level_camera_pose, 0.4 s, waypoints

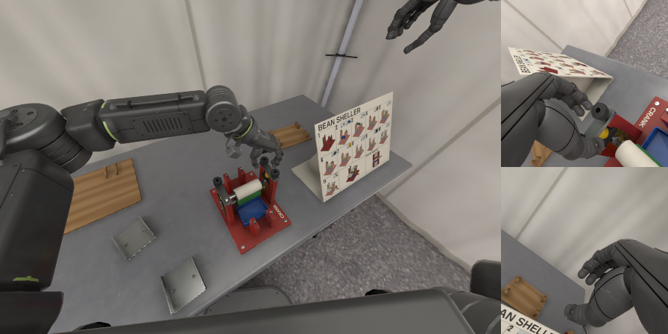R 314 105 431, -13 96 27, -41 -29 86, 35, tips 12 15 104, 18 63 105, 3 63 105, -11 64 102, -23 65 92. L 40 361 312, 0 100 0, -97 0 -23, 36, tips 12 -15 104, 20 -63 106, 6 -64 105, -8 -34 54, -18 -34 48. Base. Camera 1331, 0 77 64, 100 0 0
R578526358487596527459471586035t500500500i500500500m500500500r500500500l500500500 L510590328500600500403500477036t500500500i500500500m500500500r500500500l500500500 B500500500

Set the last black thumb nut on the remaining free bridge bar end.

R578526358488596527459471586035r500501500 L477589325500600500421500439036l501501502
